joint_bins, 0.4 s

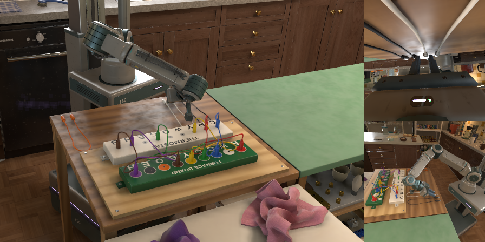R joints -127 -67 -112 94 -21 102 53, 436 -42 21, -74 35 -57, -43 -90 0, 22. Torso joints 412. Base. Camera 1477 -1138 770, -59 65 -49, 72 69 5

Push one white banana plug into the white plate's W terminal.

126 129 124 128 129 126 126 50 127 128 128 128
